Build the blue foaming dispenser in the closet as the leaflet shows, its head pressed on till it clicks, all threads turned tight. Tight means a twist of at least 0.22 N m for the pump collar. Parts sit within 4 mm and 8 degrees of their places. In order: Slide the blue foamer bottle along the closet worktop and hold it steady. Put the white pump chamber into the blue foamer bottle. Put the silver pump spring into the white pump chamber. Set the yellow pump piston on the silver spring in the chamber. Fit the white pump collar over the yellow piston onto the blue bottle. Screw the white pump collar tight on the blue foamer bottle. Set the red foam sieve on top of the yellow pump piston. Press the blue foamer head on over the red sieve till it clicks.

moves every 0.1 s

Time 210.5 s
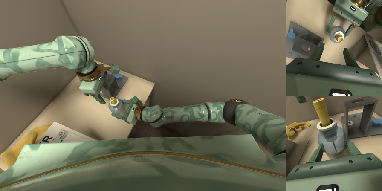C562 R466633303413537532534500594068e583594284 L458607306508599492494493400062e386551287

L487503508496471501500
L488503508496471501500
L489503509496471500500
L489503510496471500500
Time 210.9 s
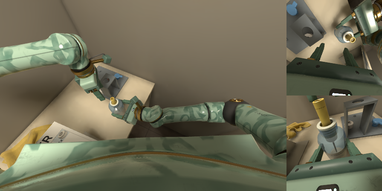C562 R466633303413537532534500594068e583594284 L453609310511599490538487408062e383549283

L489502510496472500500
L489502510496472500500
L489502511496471500500
L488502512495471500500
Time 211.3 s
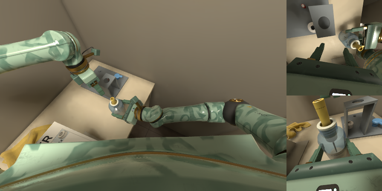C562 R466633303413537532534500594068e583594284 L448610315516598490573481435062e380548281

L488502512495472500500
L488502513495472500500
L487502514494472500500
L486502515494471500500
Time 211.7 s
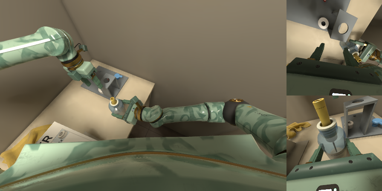C562 R466633303413537532534500594068e583594284 L442611321520597489594477474062e379547279

L486502516494472500500
L485503517493472500500
L485505518492472501500
L486506517492472501500
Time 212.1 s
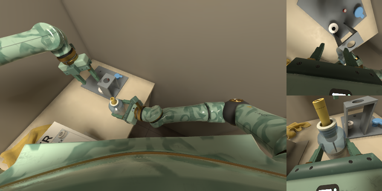C562 R466633303413537532534500594068e583594284 L436613329525596487596478519062e379547279

L488507516491473501500
L492510515490473502500
L498515513489474503500
L506522509488475504500
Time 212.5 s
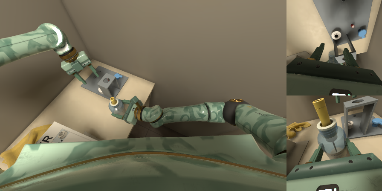C562 R466633303413537532534500594068e583594284 L433619335528594482580488559062e382548283

L512528505488477504500
L512531501490484504500
L510530498494491502500
L505518498498496501500
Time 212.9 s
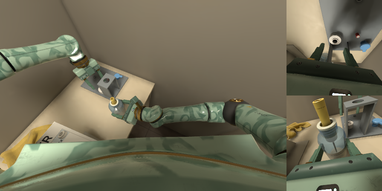C562 R465633303413537532534500594068e583594283 L438632335528593475566500575062e390554289

L501505499
hold
hold
L501506499
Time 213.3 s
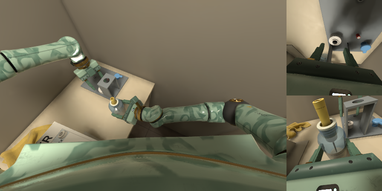C562 R466633303413537532534500594068e583594284 L438632335528593476566500575062e390554289

L502512499
L503515499
L502516499
L501516499
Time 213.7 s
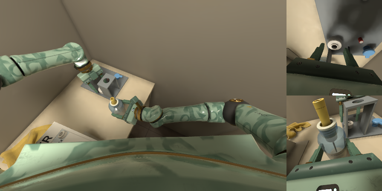C562 R465633303413537532534500594068e583594284 L439638335528593476566500575062e392558290

L501515499
L501512499
L500508499
L500505499
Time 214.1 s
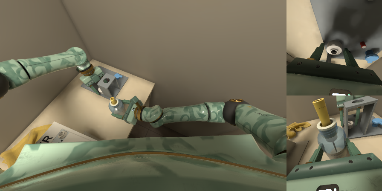C562 R466633303413537532534500594068e583594284 L439644334528593476566500575062e394561290

hold
hold
L500499500
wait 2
L500499500500500500477
hold
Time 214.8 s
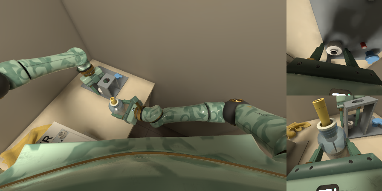C562 R466633303413537532534500594068e583594284 L439644334528593476566500575053e394561290

hold
hold
L499492500501500501500
L497478502502501502493
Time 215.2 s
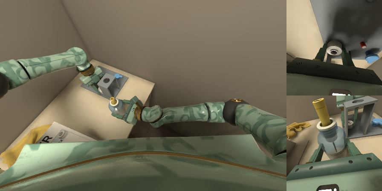C562 R466633303413537532534500594068e583594283 L439643334527593476566500575045e394560290

L493463503505505504500
L489450504508509507500
L490445501510511509500
L496446494509512510500
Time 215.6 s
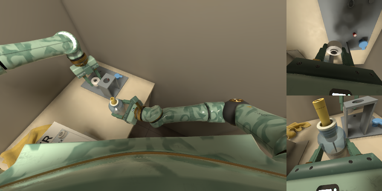C562 R466633303413537532534500594068e583594284 L436626336518597484572498569045e386548287

L507453485508514509500
L521462476506516507500
L533471469505516504500
L541478465504516502500
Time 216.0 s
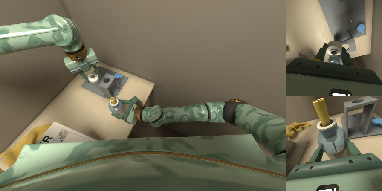C562 R465633303413537532534500594068e583594284 L443606327503600495587500549045e384538287

L544484463503516502500
L544488463502515502500
L536493468501512501500
L525499475501508500500
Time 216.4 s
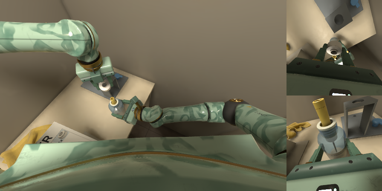C562 R465633303413537532534500594068e583594284 L459600313500600499595501531045e392534294

L515502485500505499500
L506501493
L502500498
hold
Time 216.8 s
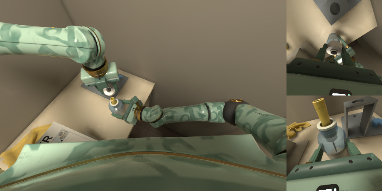C562 R466633303413537532534500594068e583594284 L465601308500600499597500525045e394534295

hold
L501501494
L503502489
L504503486
